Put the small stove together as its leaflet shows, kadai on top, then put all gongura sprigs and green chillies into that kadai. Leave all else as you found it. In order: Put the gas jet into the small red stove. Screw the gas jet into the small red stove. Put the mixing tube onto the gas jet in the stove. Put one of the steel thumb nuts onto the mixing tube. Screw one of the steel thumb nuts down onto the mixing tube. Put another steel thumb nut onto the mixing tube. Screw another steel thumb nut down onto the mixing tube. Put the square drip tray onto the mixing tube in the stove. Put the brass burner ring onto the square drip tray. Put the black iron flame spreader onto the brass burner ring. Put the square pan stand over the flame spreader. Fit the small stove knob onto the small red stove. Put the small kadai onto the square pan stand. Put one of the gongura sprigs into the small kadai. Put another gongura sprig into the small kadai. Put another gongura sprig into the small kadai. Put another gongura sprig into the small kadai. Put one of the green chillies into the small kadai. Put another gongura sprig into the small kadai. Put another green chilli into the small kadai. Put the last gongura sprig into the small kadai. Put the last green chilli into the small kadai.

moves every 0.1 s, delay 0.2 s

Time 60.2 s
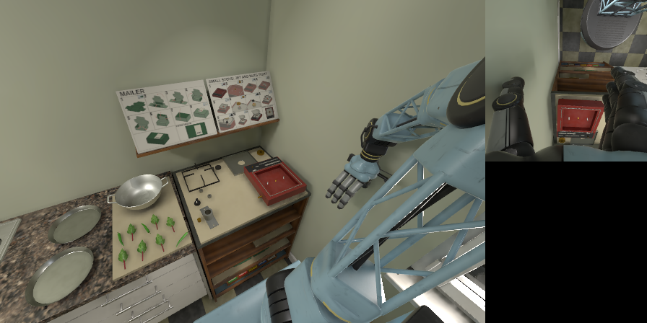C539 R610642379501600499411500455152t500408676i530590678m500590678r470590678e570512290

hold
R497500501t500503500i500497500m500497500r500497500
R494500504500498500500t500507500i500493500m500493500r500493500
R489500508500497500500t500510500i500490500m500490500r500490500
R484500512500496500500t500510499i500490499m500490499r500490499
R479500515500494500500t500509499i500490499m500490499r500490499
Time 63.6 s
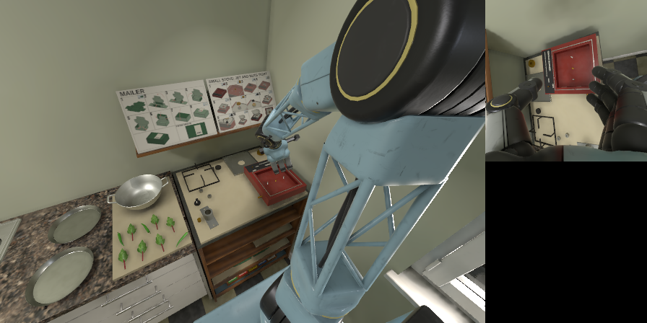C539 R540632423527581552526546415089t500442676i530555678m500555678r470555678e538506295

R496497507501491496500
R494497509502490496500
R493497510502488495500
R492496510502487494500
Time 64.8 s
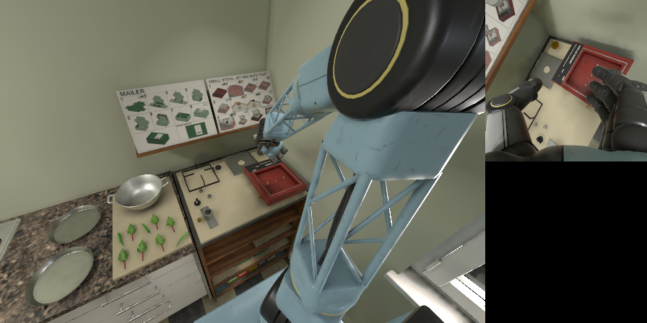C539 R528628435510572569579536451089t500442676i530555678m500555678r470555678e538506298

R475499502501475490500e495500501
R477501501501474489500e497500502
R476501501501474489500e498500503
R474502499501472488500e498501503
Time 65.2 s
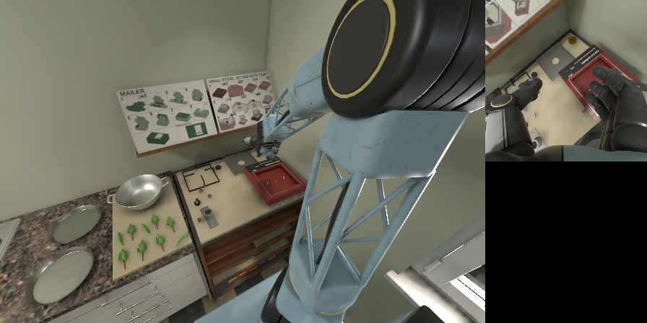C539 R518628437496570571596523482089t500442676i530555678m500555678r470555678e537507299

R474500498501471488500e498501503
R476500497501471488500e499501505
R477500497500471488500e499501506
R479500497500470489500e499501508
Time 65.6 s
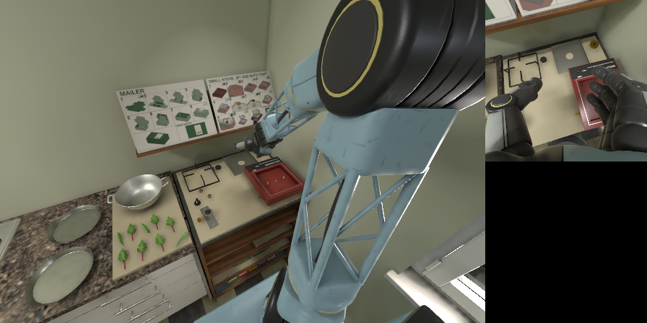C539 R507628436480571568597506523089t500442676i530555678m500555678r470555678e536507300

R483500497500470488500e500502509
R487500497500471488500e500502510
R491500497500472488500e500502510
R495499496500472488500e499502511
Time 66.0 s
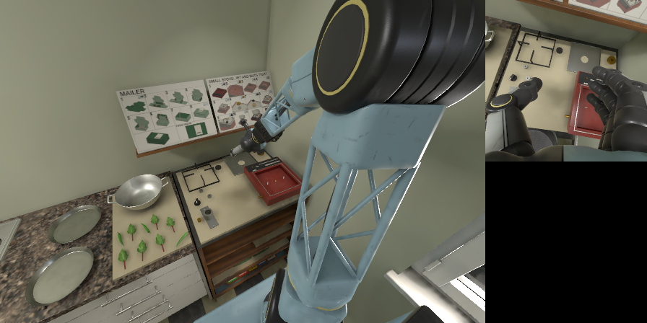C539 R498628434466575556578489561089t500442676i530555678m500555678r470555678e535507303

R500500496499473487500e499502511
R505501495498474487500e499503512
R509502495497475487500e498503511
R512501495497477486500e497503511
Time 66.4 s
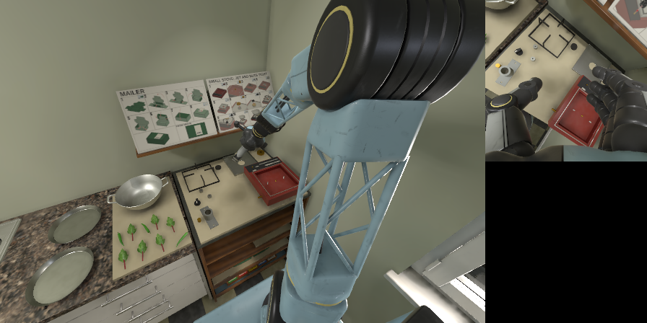C539 R497629432461583541545478587089t500442676i530555678m500555678r470555678e535508307

R515501495497478486500e497503510
R518501495496480487500e497502510
R520500495495481487500e497502510
R521499495495483487500e496502509
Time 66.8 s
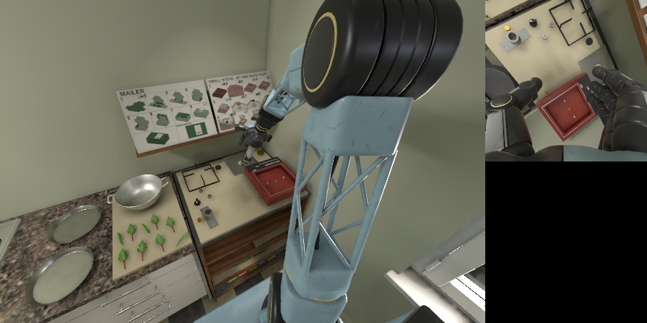C539 R503629429467591526509476597089t500442676i530555678m500555678r470555678e534509311

R522498495495485488500e496503508
R522498496495486488500e496502507
R522497497496488489500e496502507
R520497497496489490500e496502506
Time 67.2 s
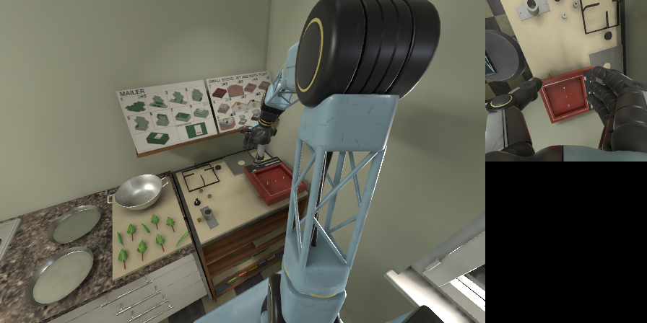C539 R512629427479597513481483597089t500442676i530555678m500555678r470555678e533510314

R518495497496490491500
R517495498496492492500
R514496499496494493500
R512497498497495494500
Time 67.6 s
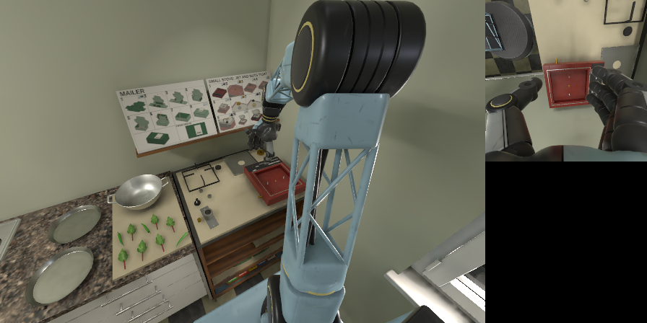C539 R521628425491599505464492593089t500442676i530555678m500555678r470555678e531511317

R509497498498496495500
R507497499498497497500
R504499500499498498500
hold
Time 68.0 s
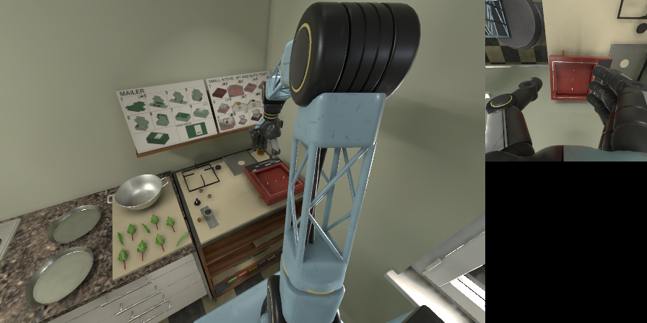C539 R526626425499600501457499590089t500442676i530555678m500555678r470555678e531511318

hold
hold
hold
hold
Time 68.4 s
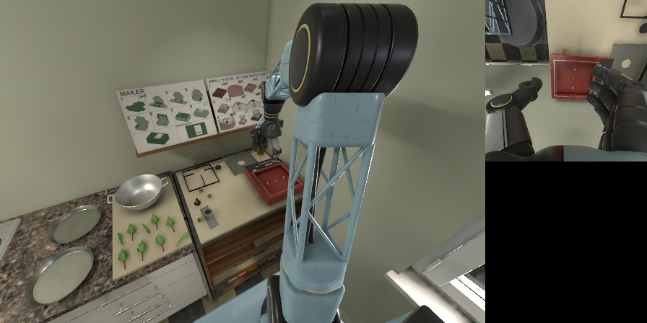C539 R527626425500600500456500590089t500442676i530555678m500555678r470555678e531511318

R500503500e496503500
R500509500e496509500
R499516500e498517500
R501522500e500521501
R501527500e500522502
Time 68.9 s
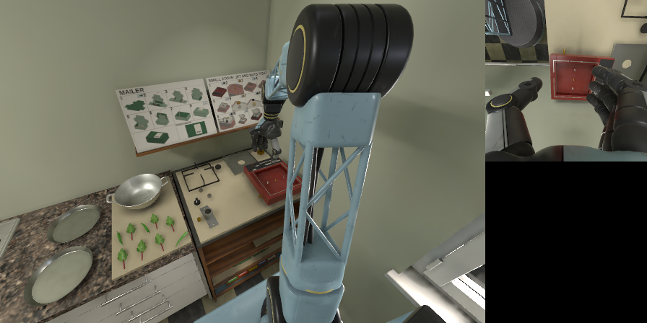C539 R527626425500600500456500590089t500442676i530555678m500555678r470555678e530510318

R500525500e500521502
R500522500e500521500
R500519500e500521499
R500520499e500521499
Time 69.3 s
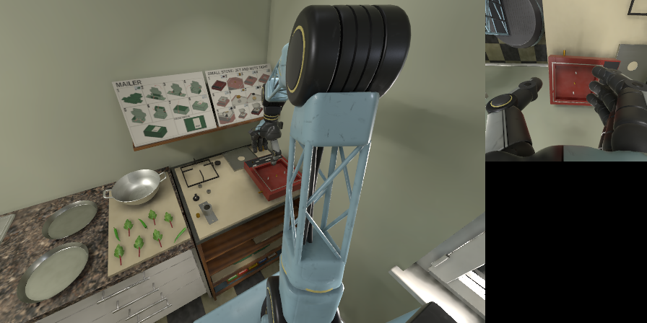C539 R527628425500600500456500590089t500442676i530555678m500555678r470555678e530511319

R500520500e500521500
R500521500e500521501
R500520500e500521500
R500521500e500521500
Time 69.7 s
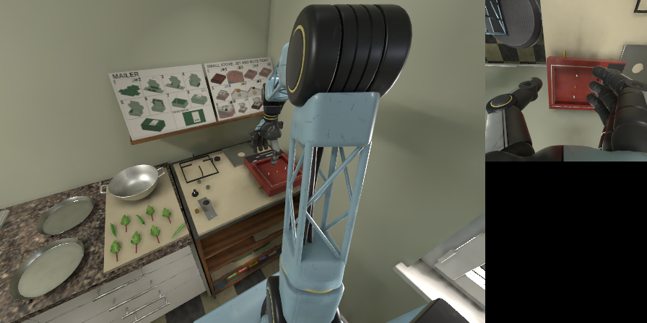C539 R527628425500600500456500590089t500442676i530555678m500555678r470555678e530510319

R500521500e500521500
R500519500e500521500
R500514500e500520498
R500507500e500513498
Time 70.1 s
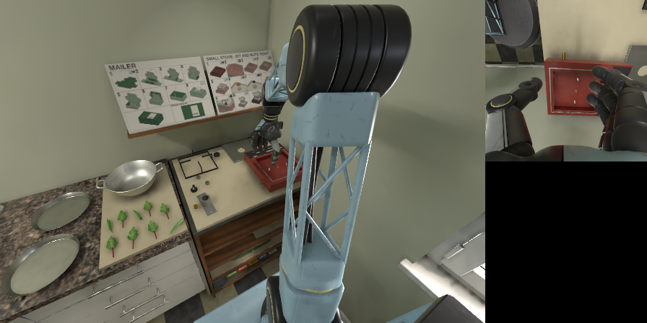C539 R527628425500600500456500590089t500442676i530555678m500555678r470555678e530512319

hold
hold
hold
hold
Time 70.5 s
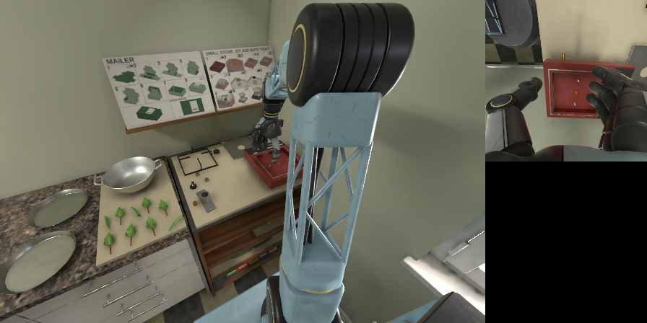C539 R527626425500600500456500590089t500442676i530555678m500555678r470555678e530511318

R487497493500498500500t500499500i500499500m500499500r500499500
R472495486501495500500t500503500i500496500m500496500r500496500
R454500478501492500500t500507500i500492500m500492500r500492500
R443508473502490500500t500510499i500490500m500490500r500490500
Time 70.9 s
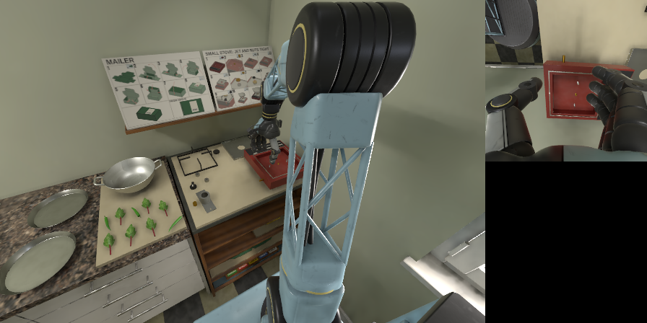C539 R523625423500600500454500589089t500442676i530555678m500555678r470555678e529511317

R438513471502489500500t500511499i500489500m500489500r500489500
R438512470502488500500t500511500i500489500m500489500r500489500
R438512471501488500500t500512500i500488500m500488500r500488500
R438513471501489500500t500512500i500488500m500488500r500488500
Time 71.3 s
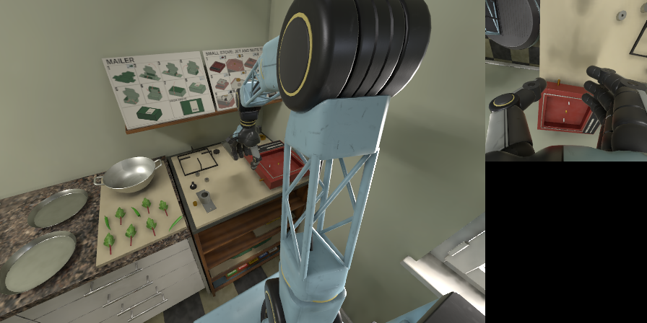C539 R503628413500600503444498583071t500451676i530545678m500545678r470545678e526509310

R438515470502489500500t500512500i500488500m500488500r500488500
R439518471502489500500t500511500i500495500m500495500r500495500
R441526473501490500500t500505500i500495500m500495500r500496500
R444533476501491500500t500501500i500499500m500499500r500499500
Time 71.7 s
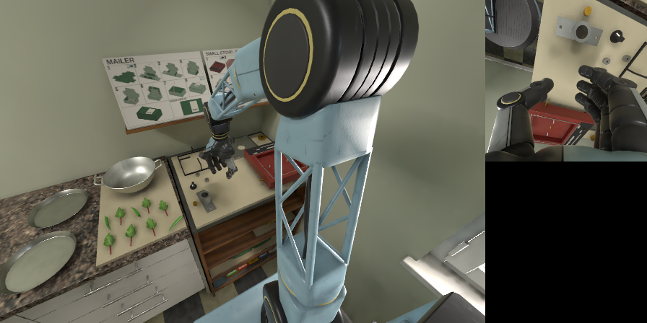C539 R477633401500600505431496572043t500464676i530531678m500531678r470531678e521508306

R449541478501492500500t500504499i500497500m500497500r500496500
R454544480501493500500t500501500i500499500m500499500r500499500
R463539485501495501500t500503500i500498500m500498500r500499500
R473530489501496501500t500508498i500496499m500496499r500496499
